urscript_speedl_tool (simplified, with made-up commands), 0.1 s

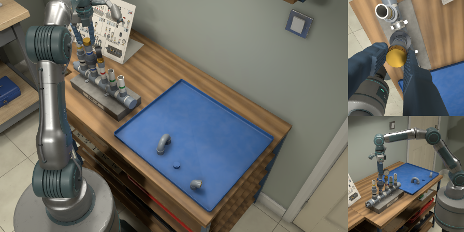R -339 911 1143, -1 100 1, 98 1 19, 31. Base. Camera 1209, 1 78 63, 100 -1 0

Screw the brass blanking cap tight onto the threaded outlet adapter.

speedl(in_tool([0.000, 0.000, 0.000, 0.00, 0.00, 0.00]), a=5)
rq_move(192)
set_base([0.000, 0.000, 0.00])
